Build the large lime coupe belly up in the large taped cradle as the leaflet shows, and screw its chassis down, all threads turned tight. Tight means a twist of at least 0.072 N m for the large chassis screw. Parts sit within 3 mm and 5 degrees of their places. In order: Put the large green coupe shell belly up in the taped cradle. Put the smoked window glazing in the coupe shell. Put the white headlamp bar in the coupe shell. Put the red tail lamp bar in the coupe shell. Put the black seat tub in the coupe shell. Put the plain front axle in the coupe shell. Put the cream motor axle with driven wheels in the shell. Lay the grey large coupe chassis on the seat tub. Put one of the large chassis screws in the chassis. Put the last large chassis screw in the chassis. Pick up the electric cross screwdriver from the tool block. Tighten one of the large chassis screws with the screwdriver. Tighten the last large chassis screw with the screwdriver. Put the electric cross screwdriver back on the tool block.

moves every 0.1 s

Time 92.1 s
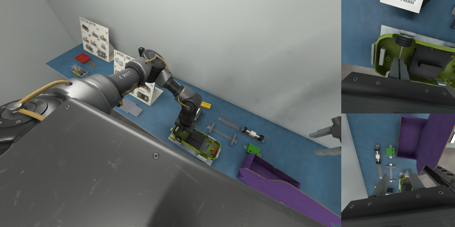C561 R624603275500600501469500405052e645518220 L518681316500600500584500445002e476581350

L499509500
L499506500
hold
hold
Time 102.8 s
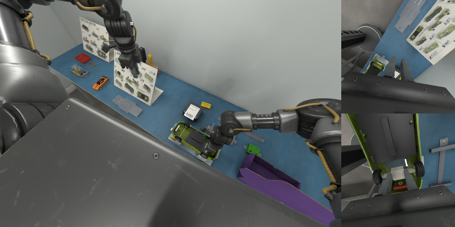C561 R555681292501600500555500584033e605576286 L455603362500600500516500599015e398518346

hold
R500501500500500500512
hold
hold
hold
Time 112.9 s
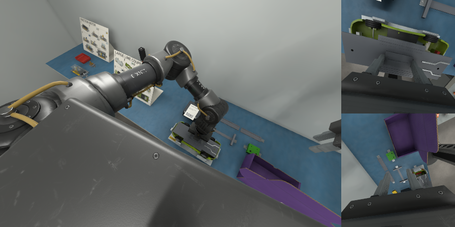C561 R624603276500600499430500429045e645517222 L535668302499600500584501445071e499568340

L508515511
L503516504
L500515500
L499513499
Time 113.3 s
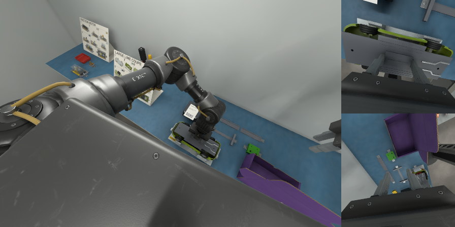C561 R624603276500600499430500429045e645517222 L536674304499600500584500445071e499572339

L500509500
L500506501
L500503502500499500500
L501501502
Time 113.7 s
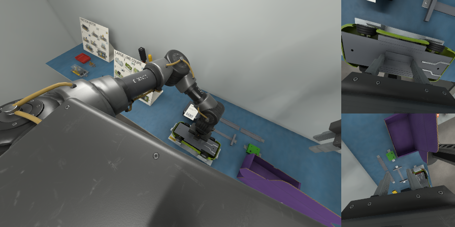C561 R624603276500600499430500429045e645517222 L536677304499600500584500446071e499574338

L502500500
L502500499
L500500498
L499500497500501499500
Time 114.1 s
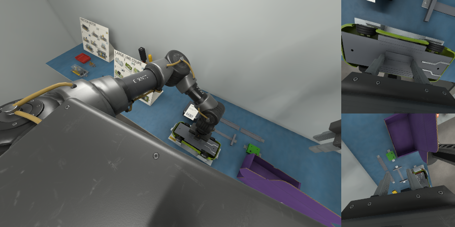C561 R624603276500600499430500429045e645517222 L537677304499600500584501446071e500574338

L498500497
L497500498
L497500500
L497500501500499500500
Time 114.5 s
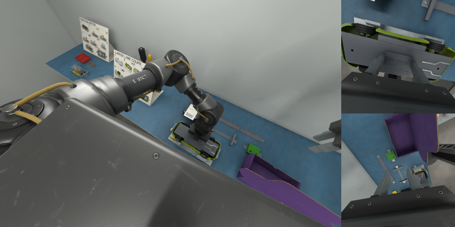C561 R624603276500600499430500429045e645517222 L536677303500600500584500445071e498575339

L498500502500498501500
L499500503
L500500502
L501500501500500500500
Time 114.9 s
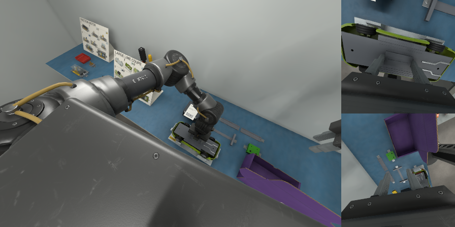C561 R624603276500600499430500429045e645517222 L536677304500600500584500446071e498575339

L502501500
hold
L501501499
L500500499
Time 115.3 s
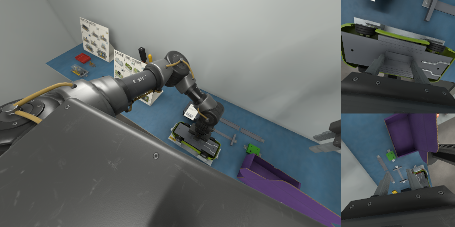C561 R624603276500600499430500429045e645517222 L537678304500600500584500446071e499575338

hold
L499500500
hold
L499501500
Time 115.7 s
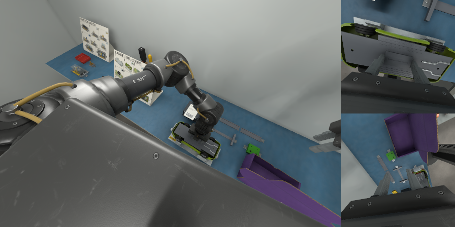C561 R624603276500600499430500429045e645517222 L536678304500600500584500446071e499575338

hold
hold
L500500500
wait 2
L500500500500501500510
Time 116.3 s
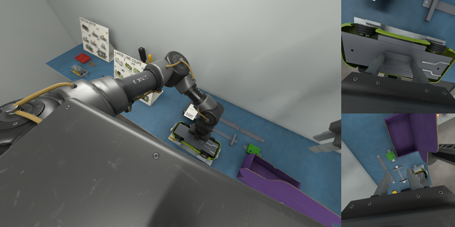C561 R624603276500600499430500429045e645517222 L536678304499600500584501446071e499575338

L500500500500501500509
hold
hold
R501505501500502500475 L500494500
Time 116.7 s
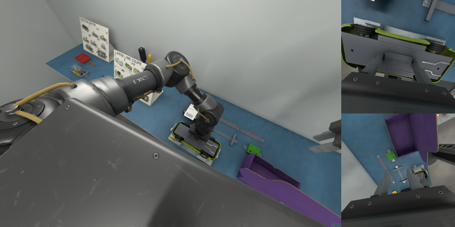C561 R624603276500600499430500429045e645517222 L536678304499600500584501445080e499575338

R503515504500505500500 L500483500
R505527507500510500500 L496470503500496500500
R507536510500514500500 L490460507500490500500e490470516
R508544512500519500500 L481456514500484500500e481466522
